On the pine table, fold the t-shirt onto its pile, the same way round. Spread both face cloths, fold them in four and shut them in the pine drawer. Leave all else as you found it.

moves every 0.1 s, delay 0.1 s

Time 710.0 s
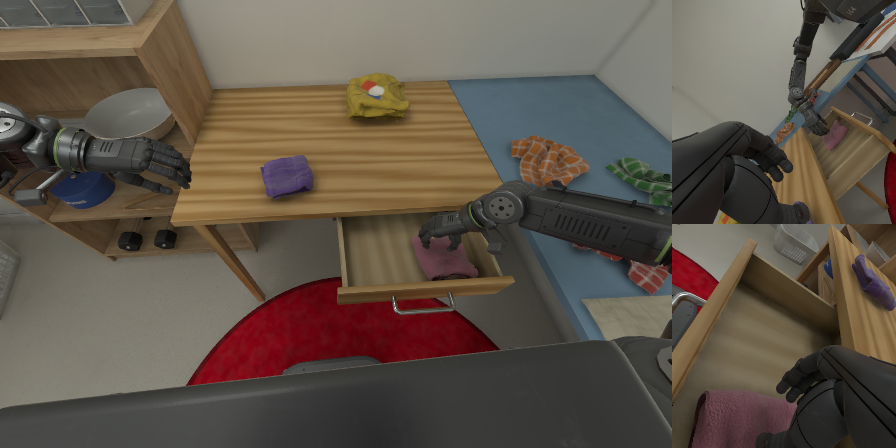C557 R563643325517598495406518529039t513513604i518565605m503565606r490566602l477567591e621565271 L430588328542590512410543497031t513482604i518439605m503439605r489439602l477437591e372557253 E494557

R495508497499482497500
R495508497500483497500
R496508498500484497500
R496508498500486497500
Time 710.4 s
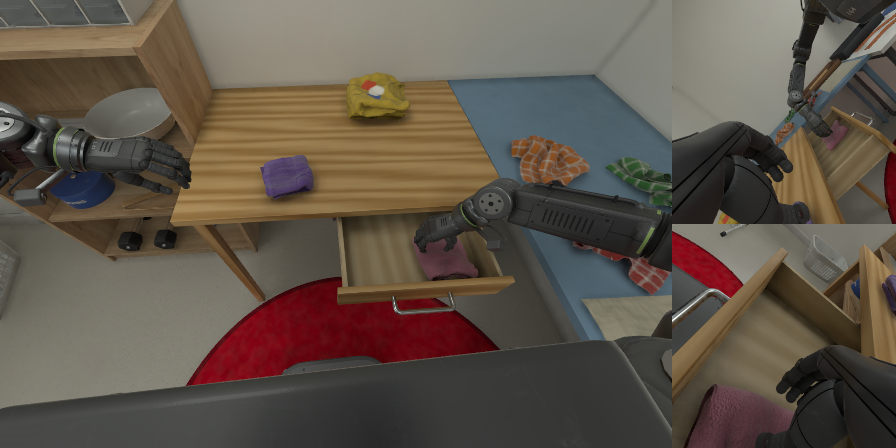C557 R562645324522598498403522509039t513513604i518565605m503565606r490566602l477567591e619567274 L430588328542590512410543497031t513482604i518439605m503439605r489439602l477437591e372557253 E494557

R497506499500489497500
R498505499500492498500
R499503499
hold
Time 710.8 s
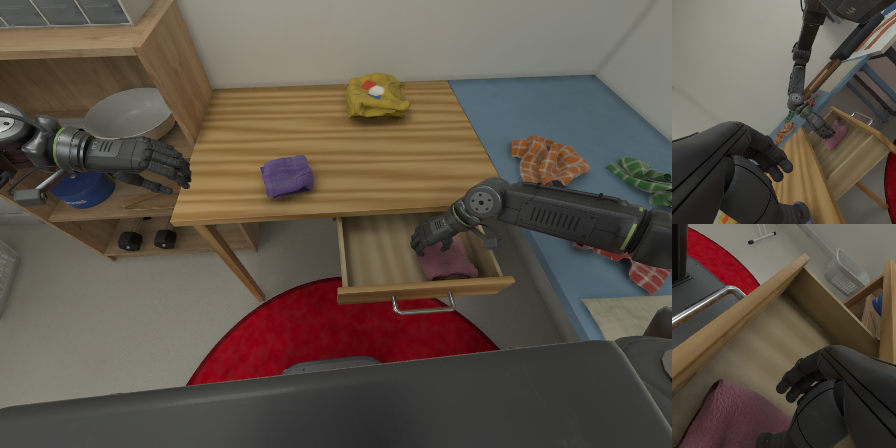C557 R561647324525597501403525496039t513513604i518565605m503565606r490566602l477567591e617569277 L430588327542590512410543497031t513482604i518439605m503439605r489439602l477437591e372557253 E494557

hold
hold
R500502499
R499504499
R499507499
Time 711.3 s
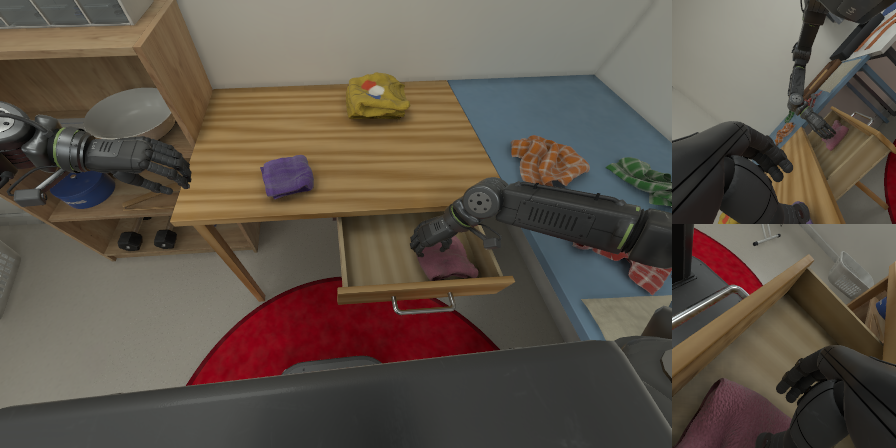C557 R561648324525597502403525494039t513513604i518565605m503565606r490566602l477567591e617569277 L430588327543590512410543497031t513482604i518439605m503439605r489439602l477437591e372557253 E494557

R499509500
R499512500
R499514499
R499515499
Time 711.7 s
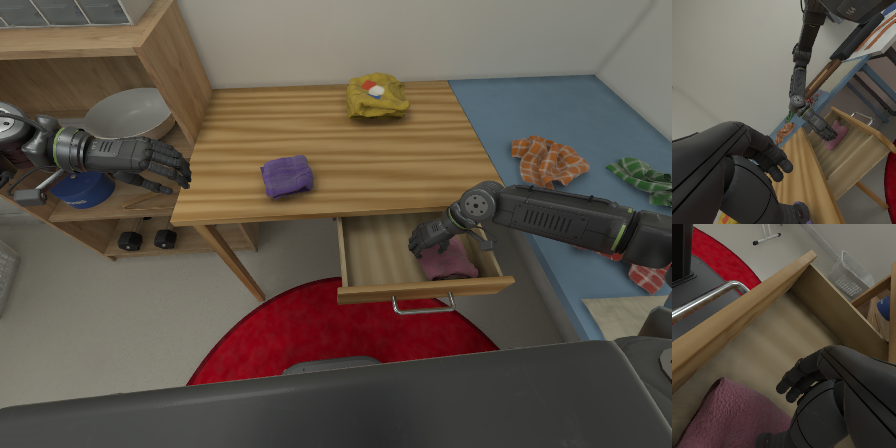C557 R560651324525597502403525494039t513513604i518565605m503565606r490566602l477567591e616571278 L430588328543590512410543497031t513482604i518439605m503439605r489439602l477437591e372557253 E494557

R499515499
R499515500
R500515499
R501514499
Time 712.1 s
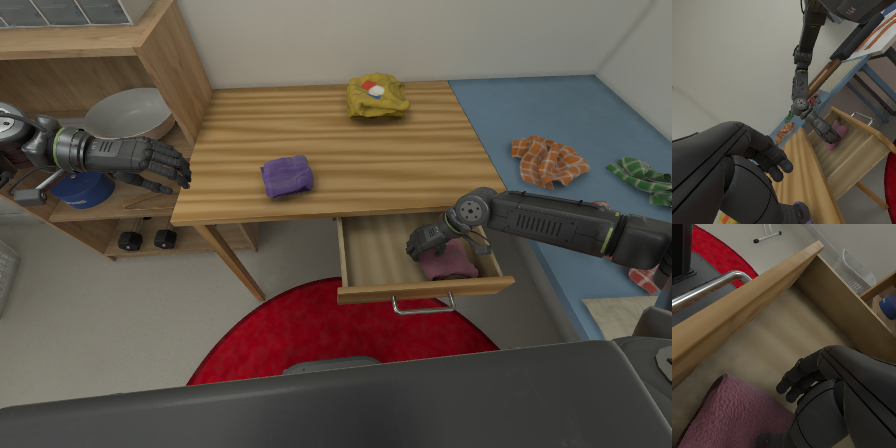C557 R560655324525597502403525494039t513513604i518565605m503565606r490566602l477567591e615573279 L430588327543590512410543497031t513482604i518439605m503439605r489439602l477437591e372557253 E494557

R501512499
R500510499
R500508499
hold
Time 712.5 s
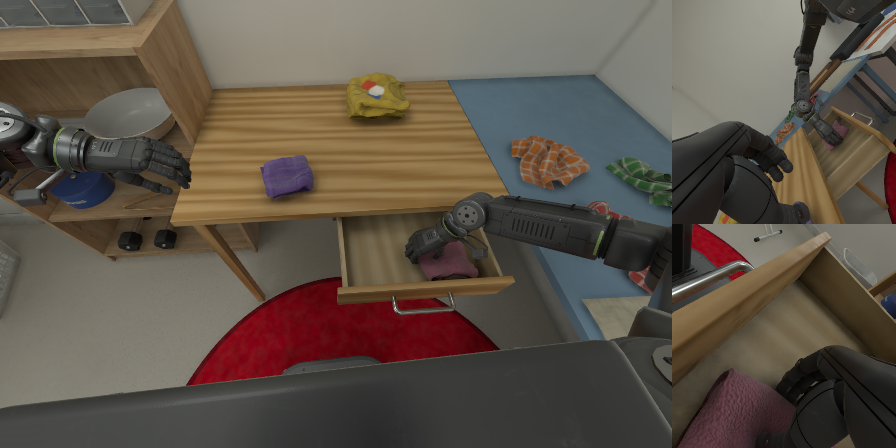C557 R560659324525597502403525494039t513513604i518565605m503565606r490566602l477567591e614575280 L430588327542590512410543497031t513482604i518439605m503439605r489439602l477437591e372557253 E494557

hold
hold
Rt500501500
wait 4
R501502500t499501500
hold
hold
R500502499
hold
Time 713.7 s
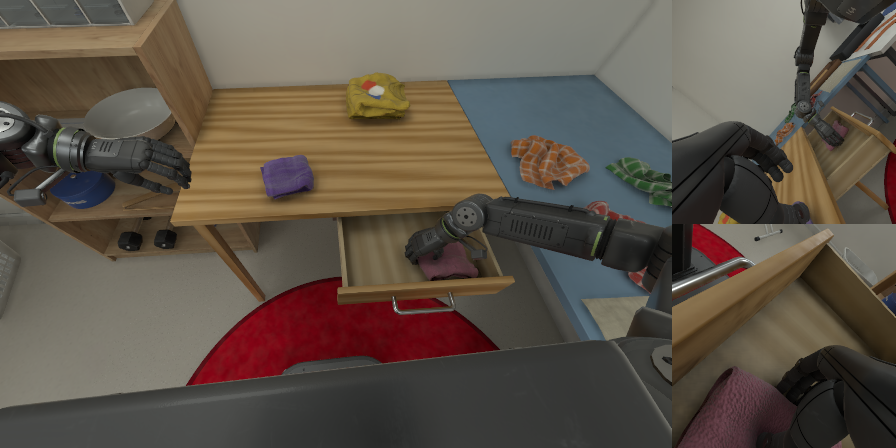C557 R560660324525597502403525494039t513514604i518565605m503565606r490566602l477567591e614575280 L430588328543590512410543497031t513482604i518439605m503439605r489439602l477437591e372557253 E494557

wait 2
Rt500505500i500495500m500494500r500495500l500494500
hold
Rm500494500r500495500l500494500
Rt500505500i500495500m500494500r500495500l500494500
R500502499t500505500m500494500r500495500l500495500
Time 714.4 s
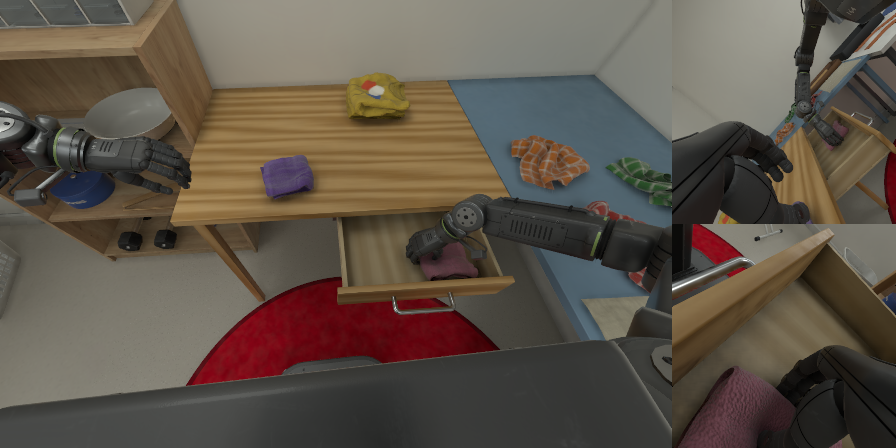C557 R560660324525597502403525494032t512515605i518560605m503560606r490561602l477561591e614575280 L430588328543590512410543497031t513482604i518439605m503439605r489439602l477437591e372557253 E494557

Rt500506500i500495500m500494500r500495500l500495500
Rt500506500i500495500m500494500r500495500l500495500
Rt500507499i500495500m500494499r500494500l500495500
Rt500508499i500495500m500494499r500494500l500496500
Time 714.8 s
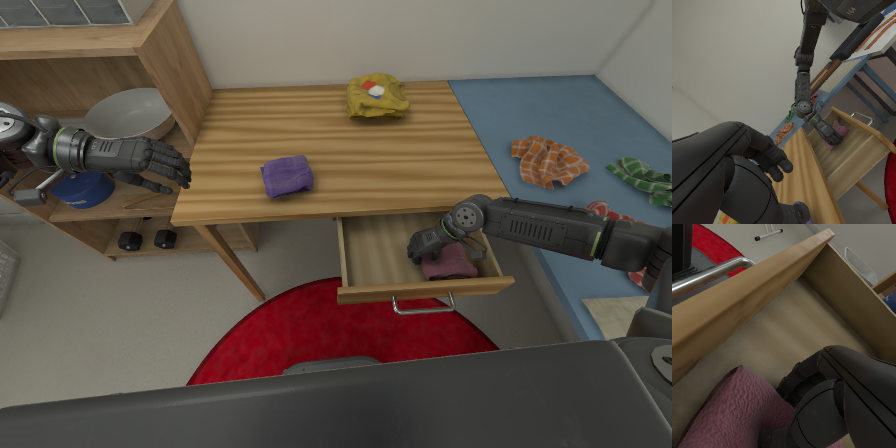C557 R560660324525597502403525494024t512517605i518555605m503553606r490555602l477555591e614575280 L430588328543590512410543497031t513482604i518439605m503439605r489439602l477437591e372557253 E494557

Rt500503499i500495500m500494500r500494500l500495500
R501502500i500495500m500495500r500494500l500496500
Ri500494500m500494500r500494500l500496500
Ri500494500m500493500r500494500l500495500
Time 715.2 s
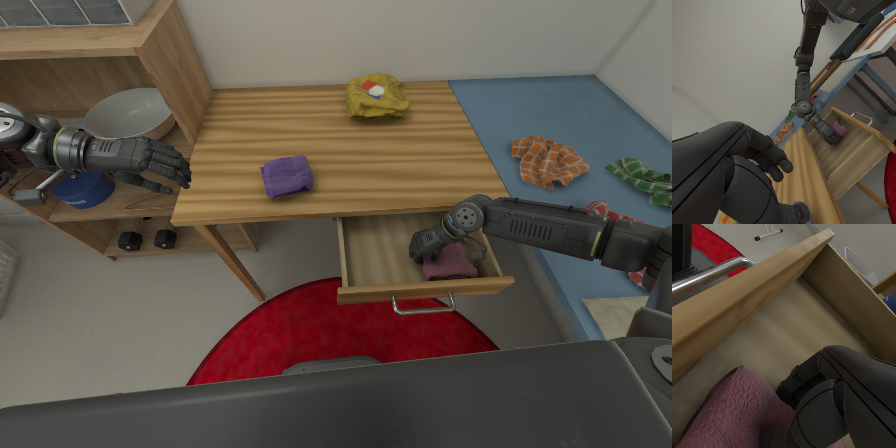C557 R560660324525597502403525494019t512518605i518551606m503548606r490549602l477550592e614575280 L430588328543590512410543497031t513482604i518439605m503439605r489439602l477437591e372557253 E494557

Ri500493500r500494500
Ri500493499m501493499r500494500l500495500
Ri500492498l500495500
Rt501511499i500495498m501495498l500495500
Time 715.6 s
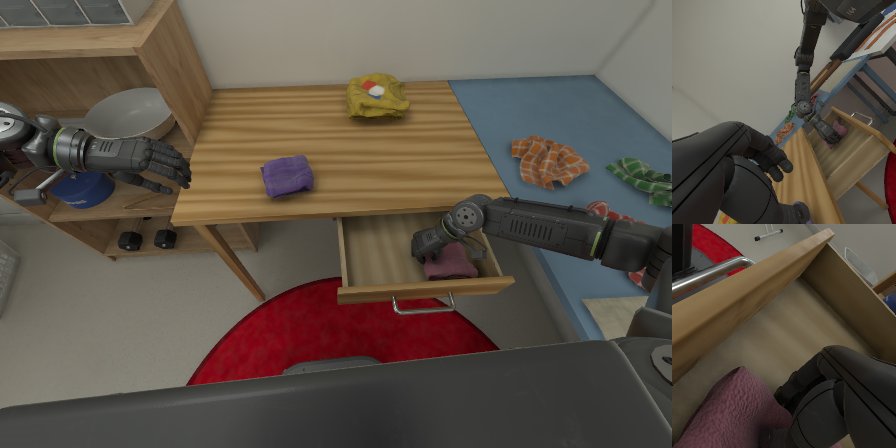C557 R560660324525597502403525494015t512516605i518545606m503543607r490541603l477544592e614575280 L430588328543590512410543497031t513482604i518439605m503439605r489439602l477437591e372557253 E494557

Rt502523495i499490496m500494496
R500502499t504533489i498486493m501491495
Rt504536486i498485492m501490494
Rm502491495
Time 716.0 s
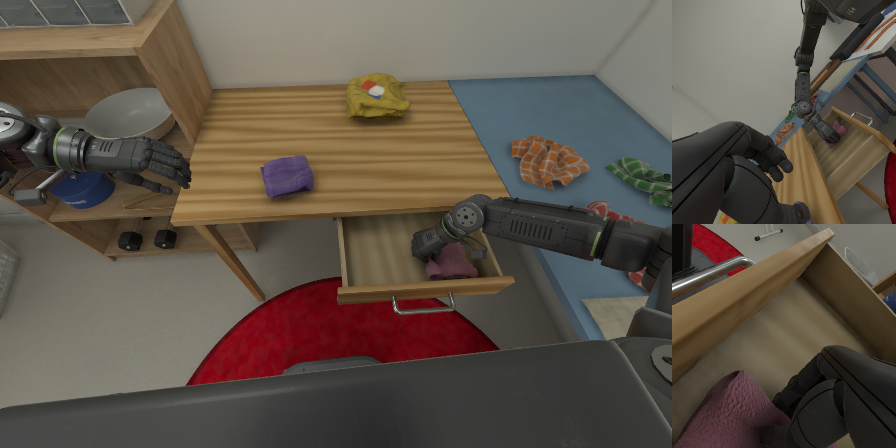C557 R560660324525597502403525494007t512519605i518539604m503539605r490539603l477540592e614575280 L430588328543590512410543497031t513482604i518439605m503439605r489439602l477437591e372557253 E494557

hold
Ri498485492
hold
Rt505533487
Rm501490495
hold
Rt505533486
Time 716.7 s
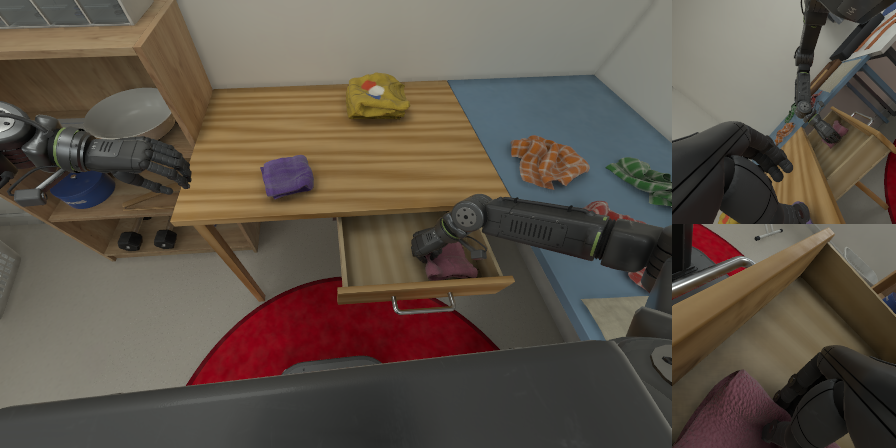C557 R560660325525597502403525494005t512522605i518539604m503540606r490539603l477540592e614575280 L430588328543590512410543497031t513482604i518439605m503439605r489439602l477437591e372557253 E494557

hold
hold
Rm500490494
hold
R500502499
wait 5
R500501499
R500499499
R501497499
R501495499
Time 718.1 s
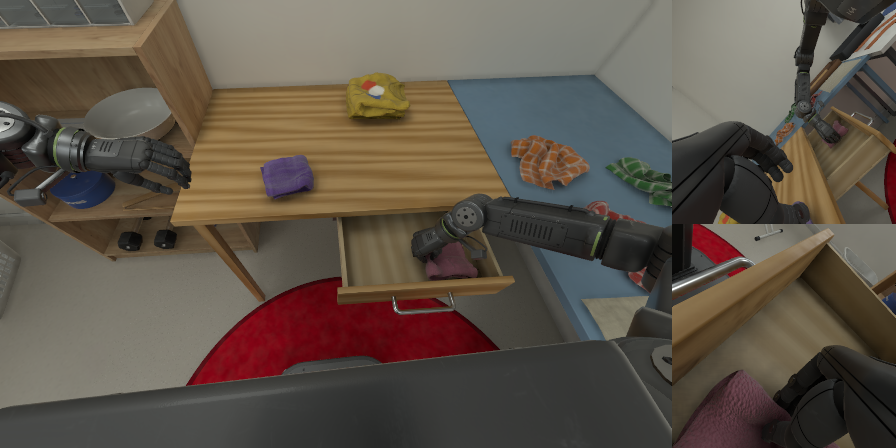C557 R560660324525597502403525494004t512522605i518539605m504540606r490539603l477540592e614575280 L430588328543590512410543497031t513482604i518439605m503439605r489439602l477437591e372557253 E494557

R501493500
R501491500
R501490500
R501489500500500501500
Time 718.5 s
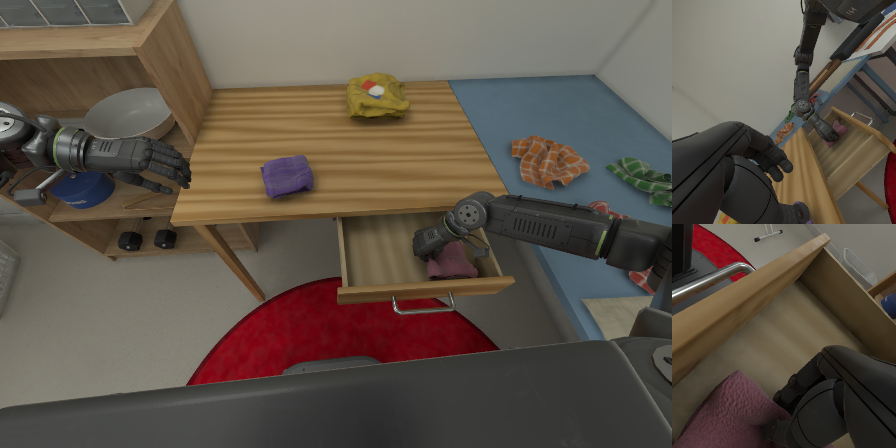C557 R561658324525597502403525494004t512523605i518539605m504540606r490539603l477540592e614574279 L430588327543590512410543497031t513482604i518439605m503439605r489439602l477437591e372557253 E494557

R502489500
R502490500
R502490500
R502490499
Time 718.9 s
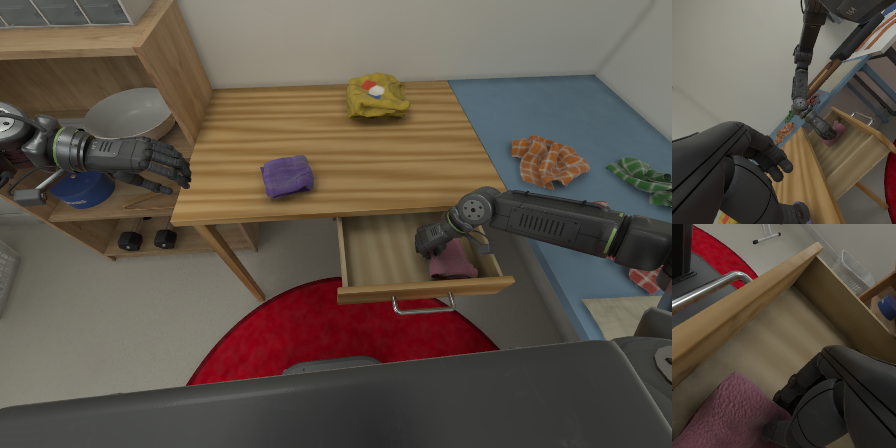C557 R561654325524597502403524494004t512523605i518539605m504540606r490539603l477540592e616572278 L430588327543590512410543497031t513482604i518439605m503439605r489439602l477437591e372557253 E494557

R503490499
R504490500500500501500
R505490500
R505490500500500502500
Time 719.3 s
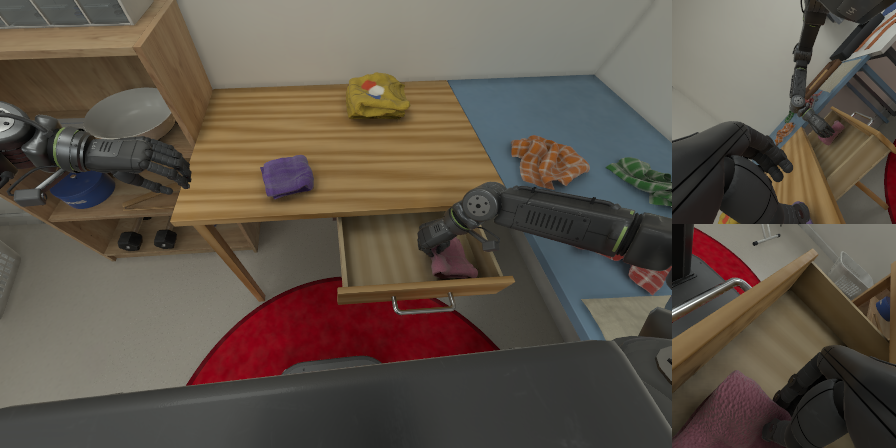C557 R562650325524597502403524494004t512523605i518539605m504540606r490539603l477540592e617571277 L430588327543590512410543497031t513482604i518439605m503439605r489439602l477437591e372557253 E494557

R505491500
R506491500499501502500
R507491500
R507491501500500502500
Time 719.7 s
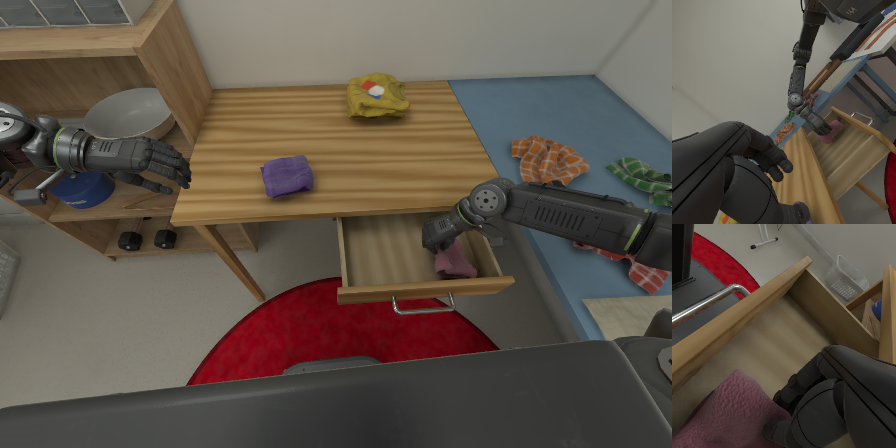C557 R563647325522598501403522494004t512523605i518539605m504540606r490539603l477540592e618569276 L430588327543590512410543497031t513482604i518439605m503439605r489439602l477437591e372557253 E494557

R506492500
R506493500500500502500
R505495500
R504497500
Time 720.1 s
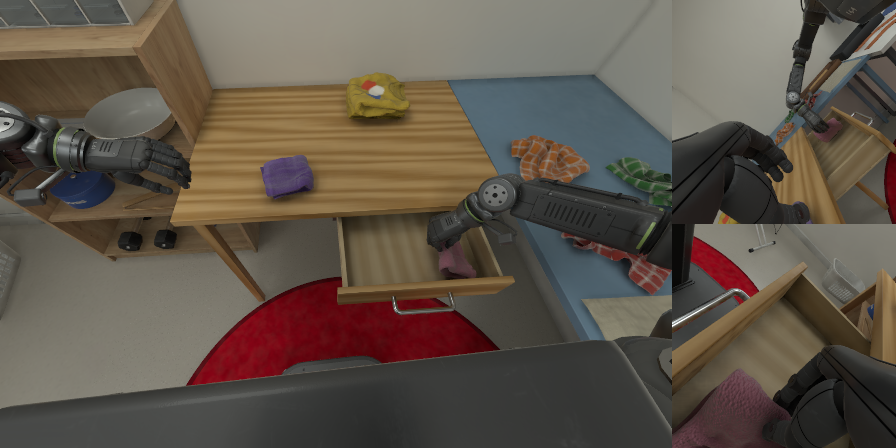C557 R565644325520598501402520494004t512523604i518539605m504540606r490539603l477540592e619567274 L430588327543590512410543497031t513482604i518439605m503439605r489439602l477437591e372557253 E494557

hold
hold
R501500499
hold
hold
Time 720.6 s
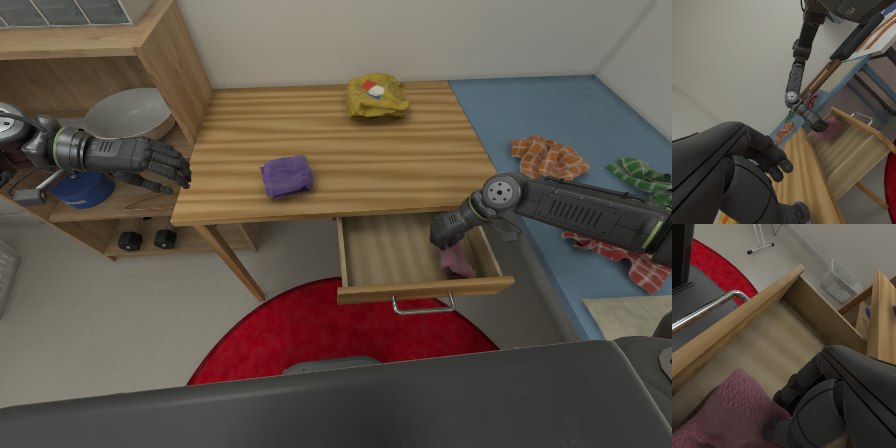C557 R566643325519598501402519495004t512523604i518539605m504540606r490539603l477540592e620567273 L430588328543590512410543497031t513482604i518439605m503439605r489439602l477437591e372557253 E494557

hold
R501500500
R502498500
R503496500500500501500
R504495500
R505493501500500502500
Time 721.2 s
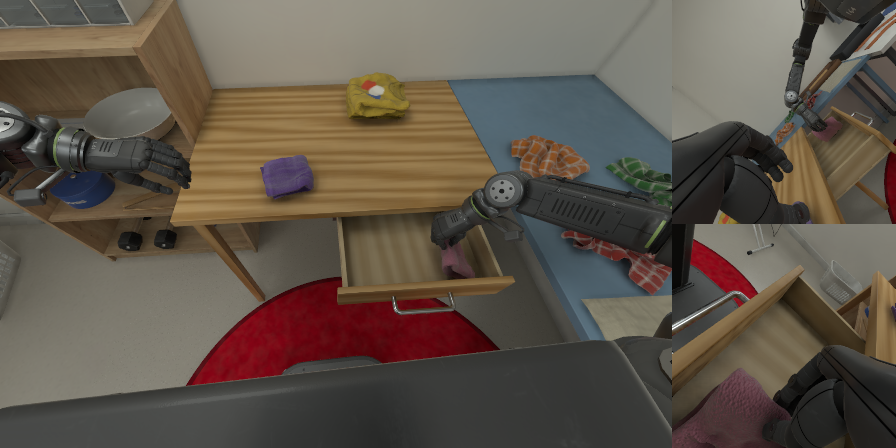C557 R567642325519598501402519495004t512523604i518539605m504540606r490539603l477540592e620567273 L430588327543590512410543497031t513482604i518439605m503439605r489439602l477437591e372557253 E494557

R506492501
R507491501
R507490501500500502500
R507490501
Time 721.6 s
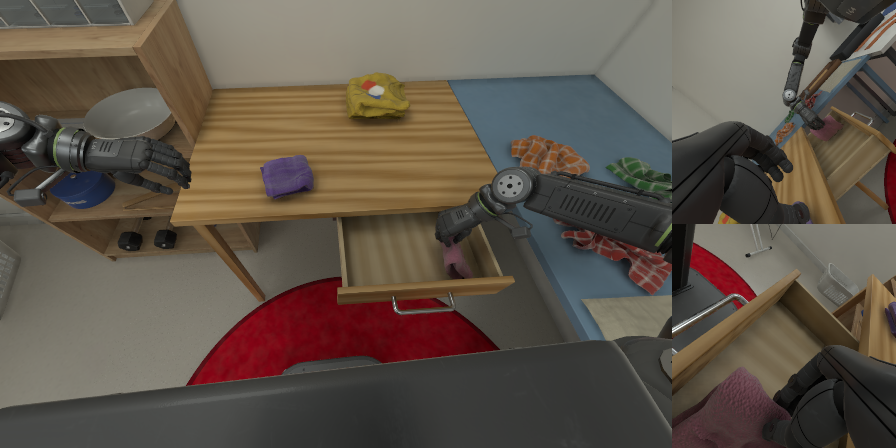C557 R569639326517598501402517495004t512523604i518539605m504540606r490539603l477540592e621565272 L430588328542590512410543497031t513482604i518439605m503439605r489439602l477437591e372557253 E494557

R507490502500500502500
R507490502
R507490502500500501500
R506489502500500502500
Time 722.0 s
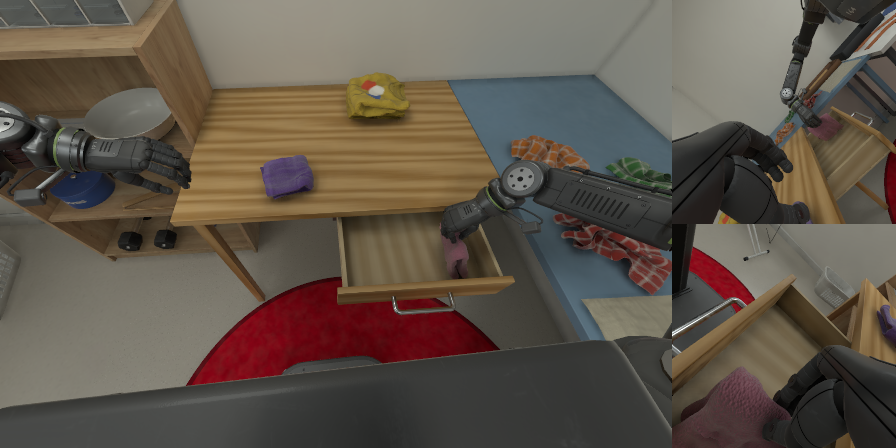C557 R571636327515599501401515494004t512523604i518539605m504540606r490539603l477540592e621564270 L430588328542590512410543497031t513482604i518439605m503439605r489439602l477437591e372557253 E494557

R506489501i497484491
R506490501
R506490501500500501500
R506491502500500501500i497484492
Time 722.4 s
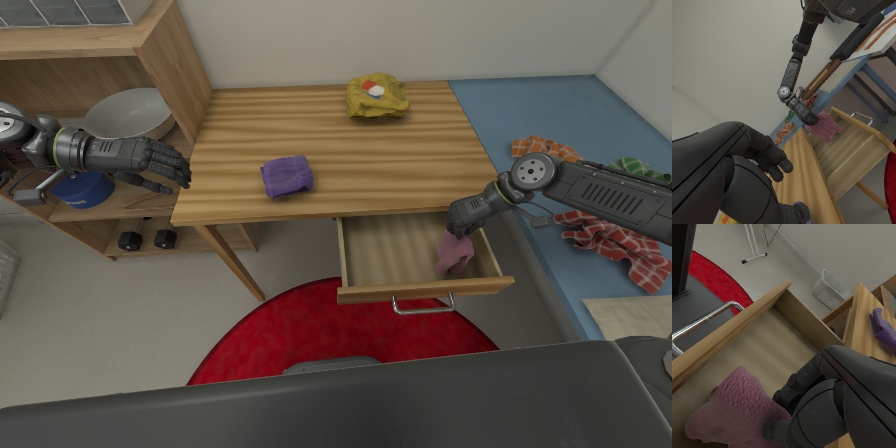C557 R573633327514599501401514494004t512523604i518539605m504540606r490539603l477540592e622562269 L430588328543590512410543497031t513482604i518439605m503439605r489439602l477437591e372557253 E494557

R505492501500500502500
R504494501
R502496500t504533486i497484491
R501498500
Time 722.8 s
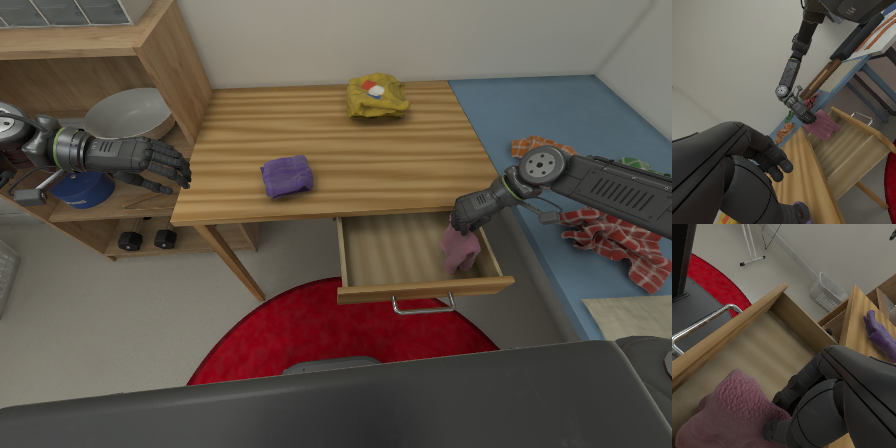C557 R574630328512599501401512494004t512523604i518539604m504540606r490539603l477540592e623561268 L430588328542590512410543497031t513482604i518439605m503439605r489439602l477437591e372557253 E494557

hold
hold
R500500499
hold
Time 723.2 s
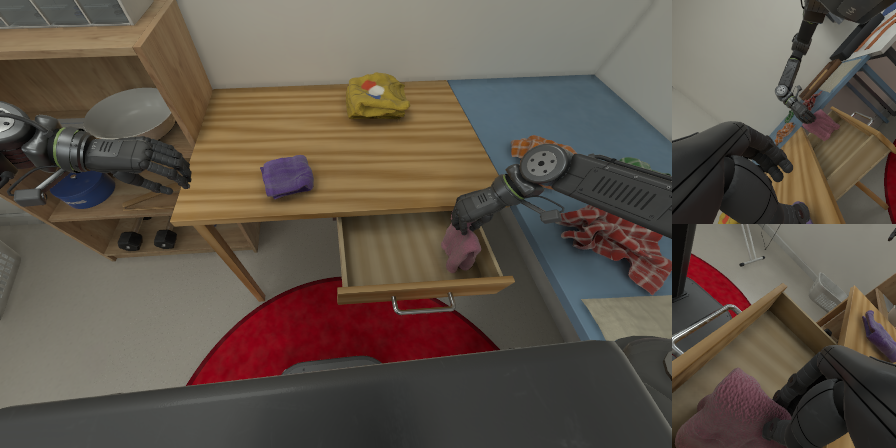C557 R575629328512599501401512494004t512524604i518540605m504540606r490539603l477540592e623561268 L430588328542590512410543497031t513482604i518439605m503439605r489439602l477437591e372557253 E494557

hold
hold
hold
hold
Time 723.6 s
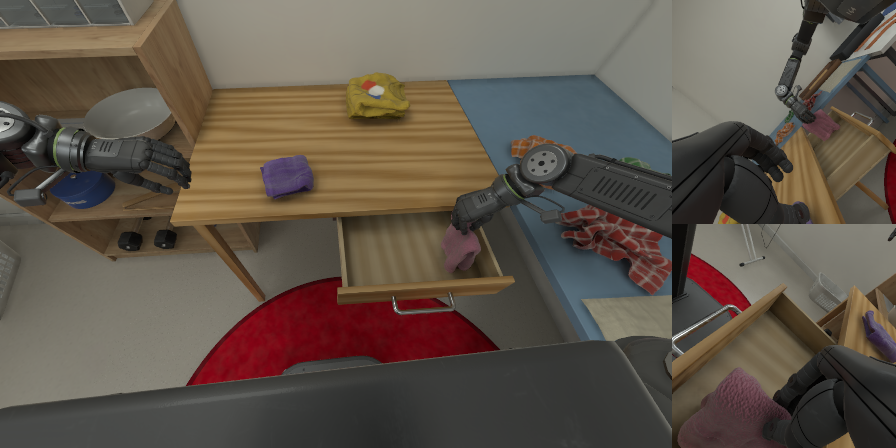C557 R575629328512599501401512494004t512524604i518540605m504540606r490539603l477540592e623561268 L430588328542590512410543497031t513482604i518439605m503439605r489439602l477437591e372557253 E494557

hold
hold
hold
hold
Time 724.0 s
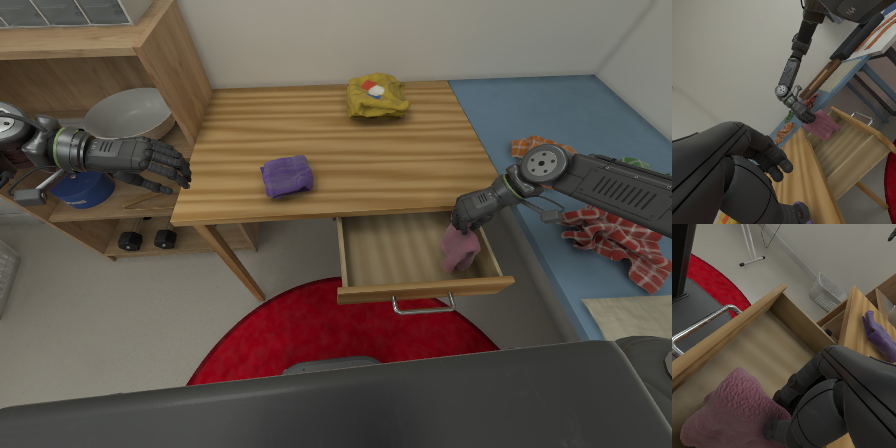C557 R575629328512599501401512494004t512524604i518540605m504540606r490539603l477540592e623561268 L430588328542590512410543497031t513482604i518439605m503439605r489439602l477437591e372557253 E494557

hold
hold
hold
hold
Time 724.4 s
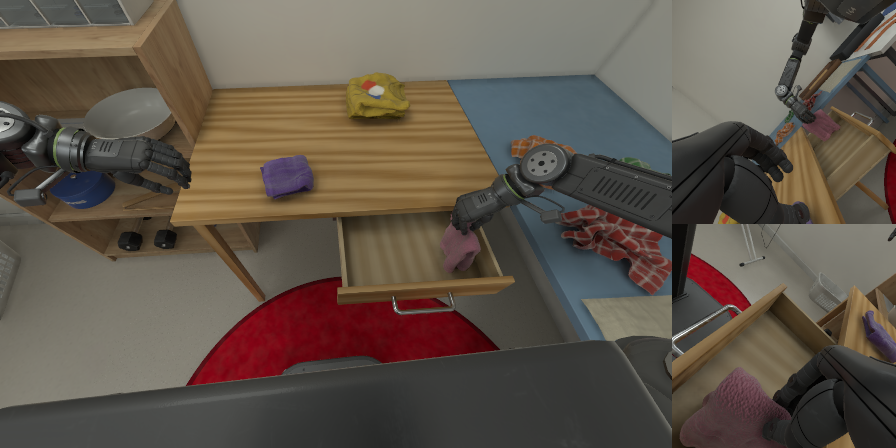C557 R575629328512599501401512494004t512524604i518540605m504540606r490539603l477540592e623561268 L430588328542590512410543497031t513482604i518439605m503439605r489439602l477437591e372557253 E494557

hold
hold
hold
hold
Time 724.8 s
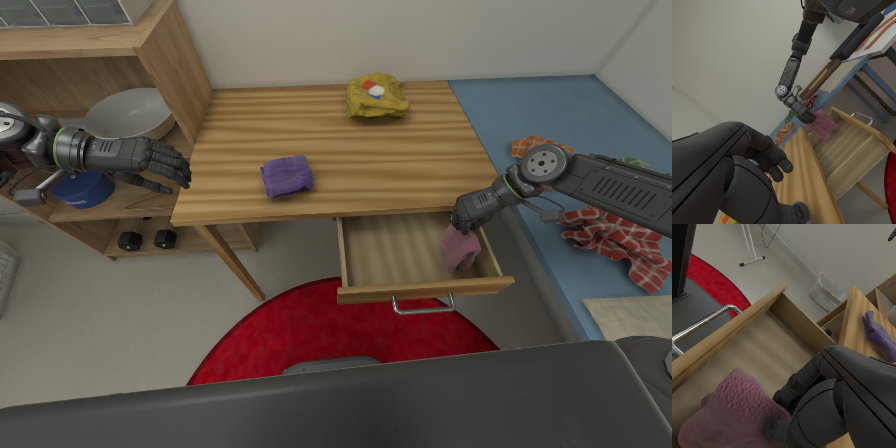C557 R575629328512599501401512494004t512524604i518540605m504540606r490539603l477540592e623561268 L430588328542590512410543497031t513482604i518439605m503439605r489439602l477437591e372557253 E494557

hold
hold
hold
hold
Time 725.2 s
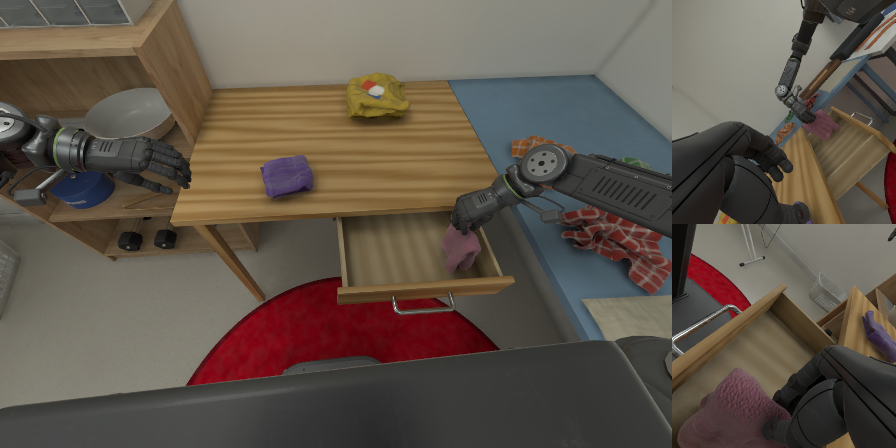C557 R575629328512599501401512494004t512524604i518540605m504540606r490539603l477540592e623561268 L430588328542590512410543497031t513482604i518439605m503439605r489439602l477437591e372557253 E494557

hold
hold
R501500499
R502499499
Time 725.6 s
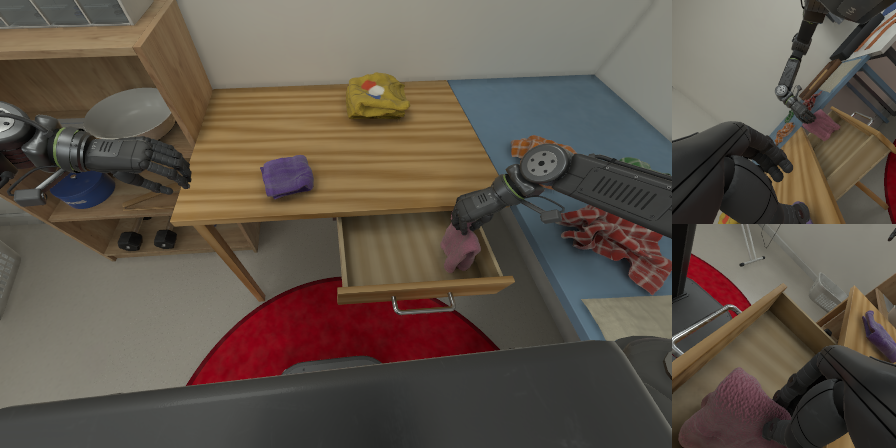C557 R575629328512599501401512494004t512524604i518540605m504540606r490539603l477540592e623561268 L430588328542590512410543497031t513482604i518439605m503439605r489439602l477437591e372557253 E494557

R504499500
R505498500
R507498500
R508498500500500499500
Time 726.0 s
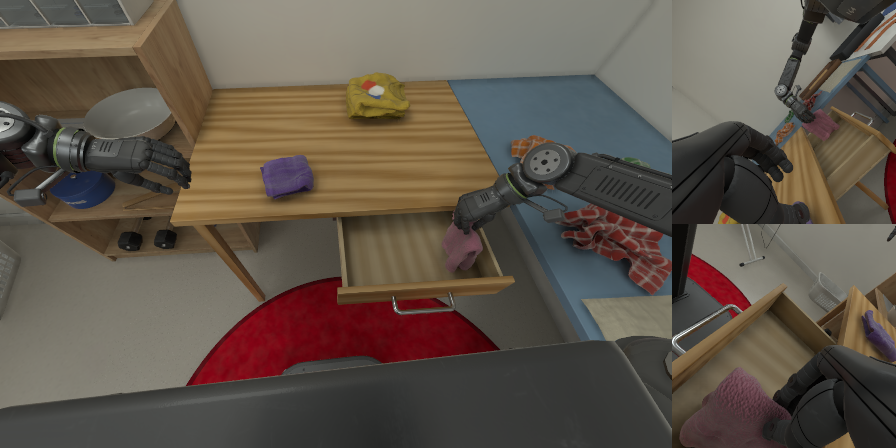C557 R576628328512599501401512495004t512524604i518540605m504540606r490539603l477540592e623561268 L430588328542590512410543497031t513482604i518439605m503439605r489439602l477437591e372557253 E494557

R508498501
R508498501
R508498501500499499500
R509499501500499498500
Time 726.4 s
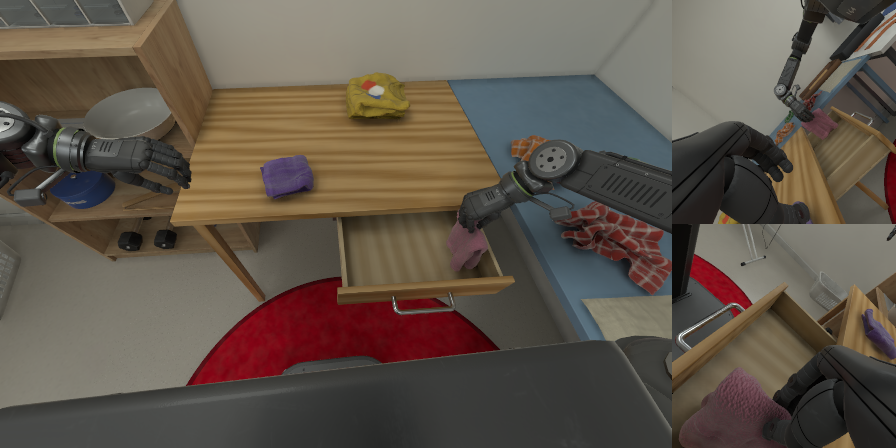C557 R578628328512599501401512494004t512524604i518540605m504540606r490539603l477540592e623560267 L430588328542590512410543497031t513482604i518439605m503439605r489439602l477437591e372557253 E494557

R509499500
R509500500501500498500
R509500500
R510501501500500498500
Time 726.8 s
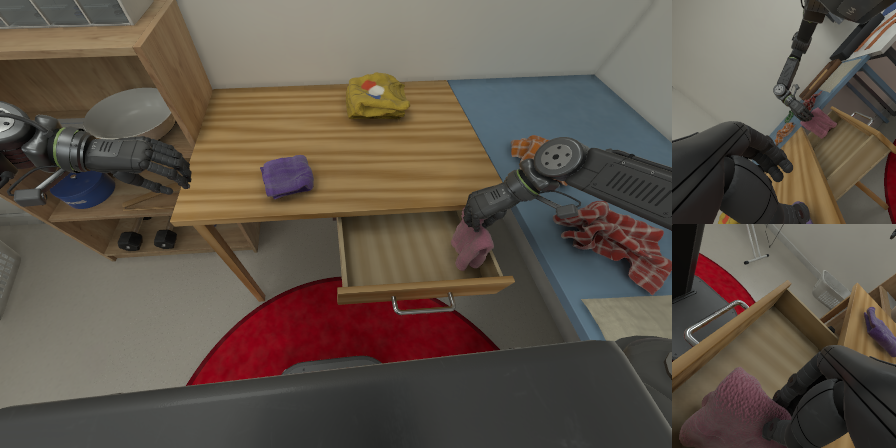C557 R582627329514599501401514494004t512524604i518540605m504540606r490539603l477540592e623560267 L430588328542590512410543497031t513482604i518439605m503439605r489439602l477437591e372557253 E494557

R510501501500500498500
R510502501500500497500
R509503501500500497500
R508504500500500496500
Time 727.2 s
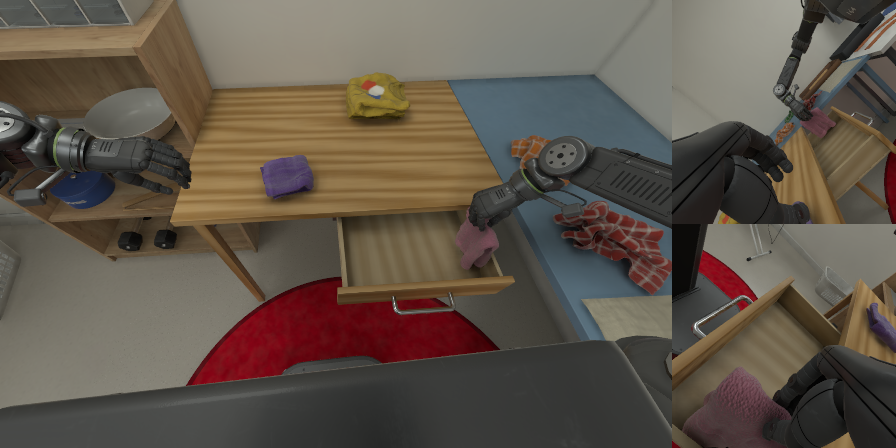C557 R585627329517599501402517494004t512524604i518540605m504540606r490539603l477540592e623560267 L430588328542590512410543497031t513482604i518439605m503439605r489439602l477437591e372557253 E494557

R505505500501500496500
R502506499501500496500
R499508499501500496500
R497509499500500496500
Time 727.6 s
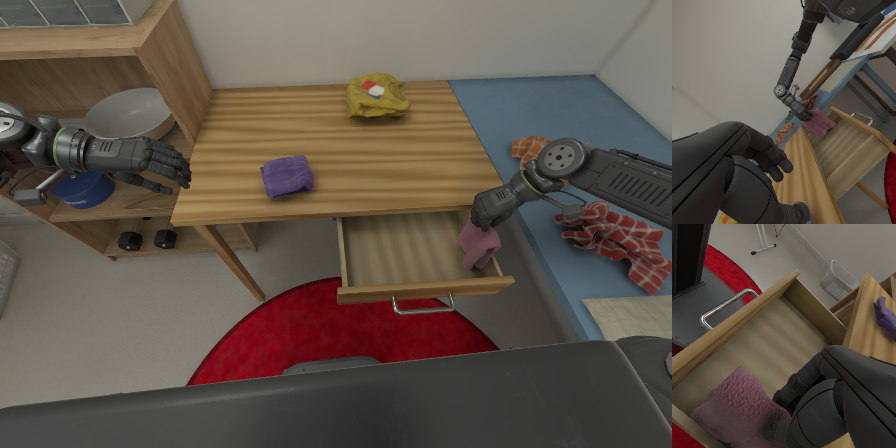C557 R587629330520598501402521494004t512523605i518539605m504540606r490539603l477540592e623560267 L430588328542590512410543497031t513482604i518439605m503439605r489439602l477437591e372557253 E494557

R496509499500500496500
R496508499500500497500
R495506498501500497500
R494505498
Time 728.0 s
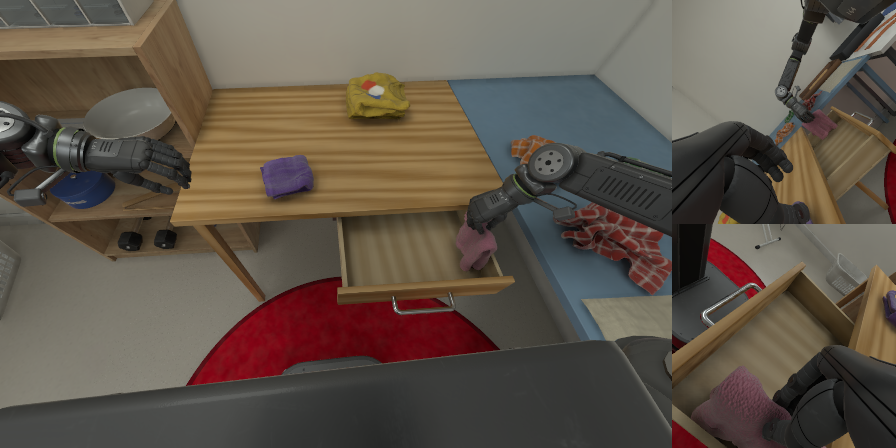C557 R586631330525597501403525494004t512523605i518539605m504540606r490539603l477540592e623561268 L430588328542590512410543497031t513482604i518439605m503439605r489439602l477437591e372557253 E494557

R492504498501500498500
R491504498500500498500
R490503498500500498500
R489503498500500498500e498499505
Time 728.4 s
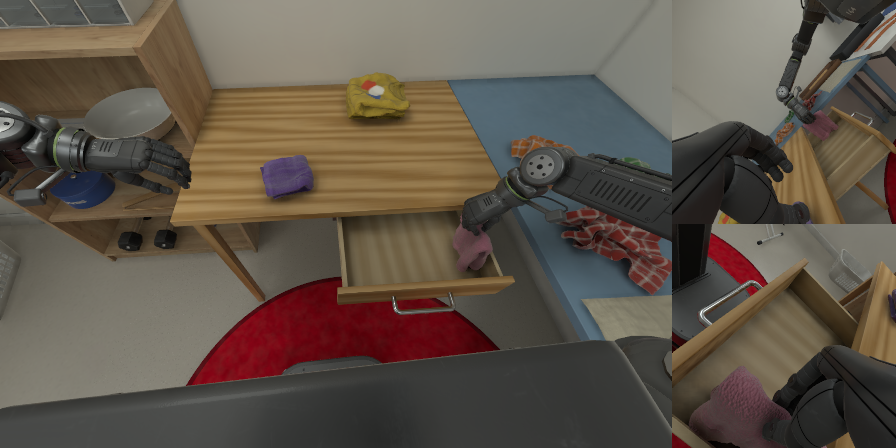C557 R583633329527596502404527494004t512523605i518539604m504540606r490539603l477540592e622562269 L430588328542590512410543497031t513482604i518439605m503439605r489439602l477437591e372557253 E494557

R490503498500500498500e498499505
R490503499500500498500e497500507
R490504498500500498500
R491504499
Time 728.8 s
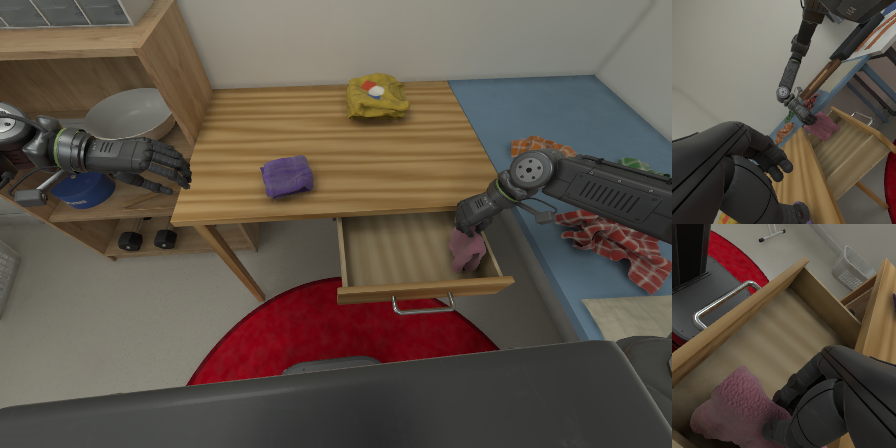C557 R580634329529596502405529494004t512523605i518539604m504540606r490539603l477540592e622562270 L430588327542590512410543497031t513482604i518439605m503439605r489439602l477437591e372557253 E494557

R491504498500500498500
R491505498
R491505498501500498500
R491505499
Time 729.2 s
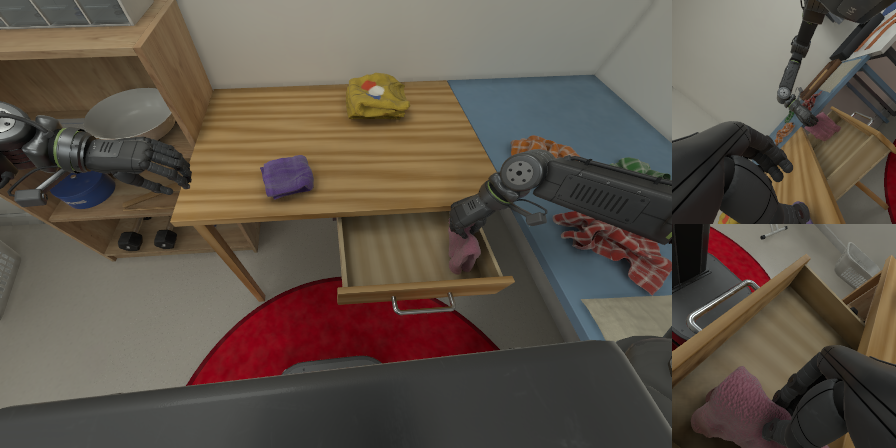C557 R577635329531595502405531494004t512523605i518539604m504540606r490539603l477540592e621563272 L430588327542590512410543497031t513482604i518439605m503439605r489439602l477437591e372557253 E494557

R492505499501500498500
R492505498
R492505498500500498500
R492505498
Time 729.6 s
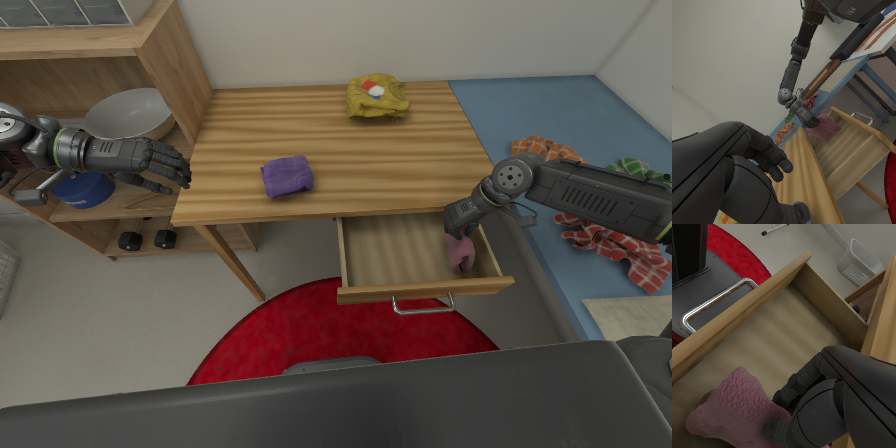C557 R574636329533594502406533494004t512523605i518539604m504540606r490539603l477540592e620564273 L430588328542590512410543497031t513482604i518439605m503439605r489439602l477437591e372557253 E494557

R493506499500500498500
R493506499500500498500
R493507498500500498500
R493507498
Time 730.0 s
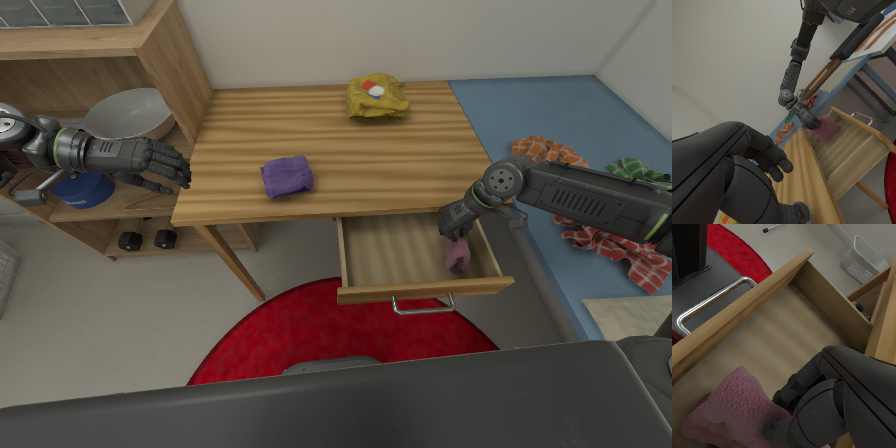C557 R572638329535594502407535494004t512523605i518539604m504540606r490539603l477540592e619565275 L430588327542590512410543497031t513482604i518439605m503439605r489439602l477437591e372557253 E494557

R494507498500500498500
R494508498
R495508499500500498500
R495508499
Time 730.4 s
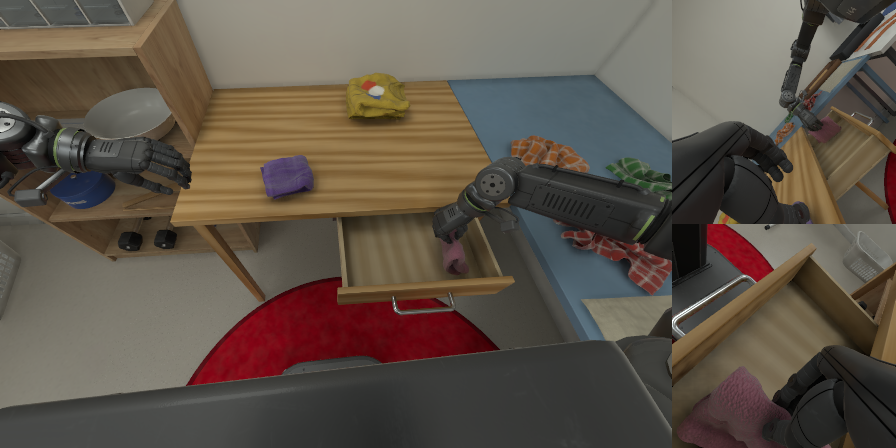C557 R570640328537593502407537494003t512523605i518539604m504540606r490539603l477540592e618566276 L430588327542590512410543497031t513482604i518439605m503439605r489439602l477437591e372557253 E494557

R495507499501500498500
R496507499
R497506499
R498504499
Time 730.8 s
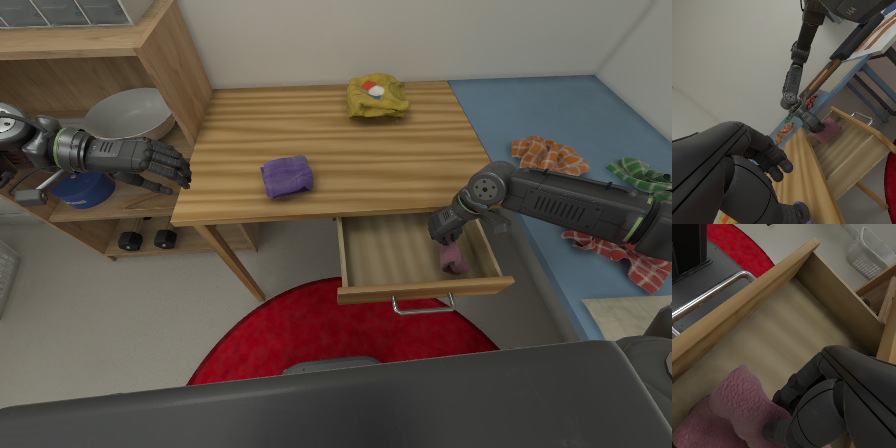C557 R568643328538592502408539495003t512523605i518539604m504540606r490539603l477540592e617568278 L430588327542590512410543497031t513482604i518439605m503439605r489439602l477437591e372557253 E494557

R498503499
hold
hold
hold
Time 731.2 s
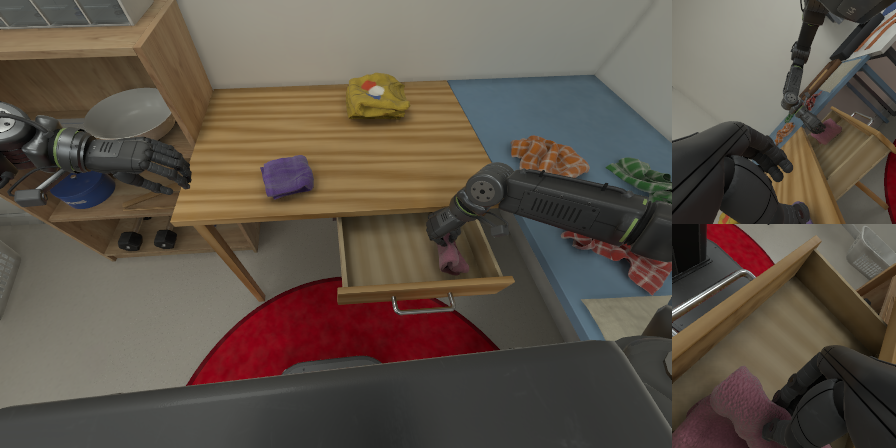C557 R568643328539592503408539495003t512523605i518539604m504540606r490539603l477540592e617568278 L430588327542590512410543497031t513482604i518439605m503439605r489439602l477437591e372557253 E494557

hold
R499502499
R498504499500500499500
R496505499
R495507499
R494508499
